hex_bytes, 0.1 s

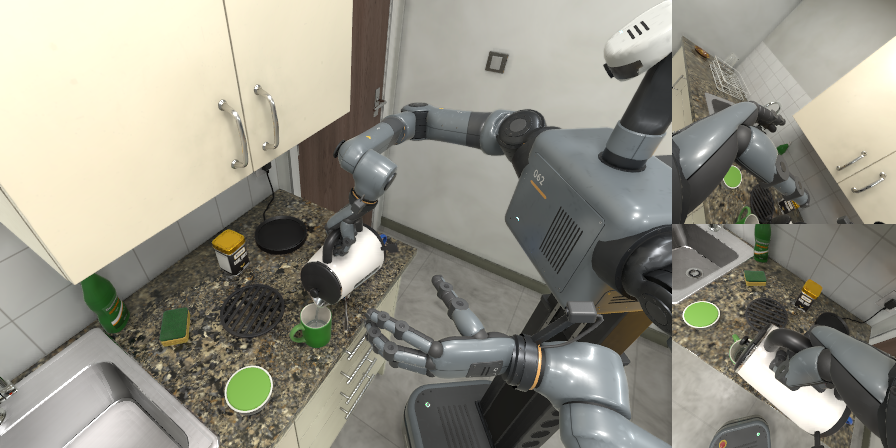R 26 625 610, 19 92 -34, -82 33 46, 0, tips 38 62 103, 25 41 64, 6 40 65, -13 38 59. L 99 405 304, -56 2 83, 83 -1 56, 96, tips 17 13 122, 29 -106 124, 6 -107 125, -18 -107 121. Camera 872, 0 66 76, 100 0 0

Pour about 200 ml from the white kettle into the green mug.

80A8018018067F3806FFF800800800800800800800800800800800800800800800800800800000800800800800800800800800800800800800
